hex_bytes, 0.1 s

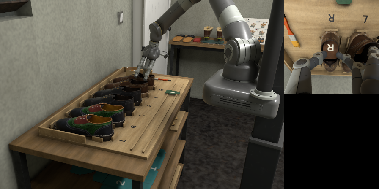R 38 521 1602, -21 98 7, -34 -1 -94, 28, tips 0 -27 176, 30 115 165, 0 24 178, -30 114 165. Base. Camera 641, 1 39 92, 100 -2 0

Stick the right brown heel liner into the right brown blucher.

800800800800800800C8F8008008008008157EB80080E7FF8008147EC800800800
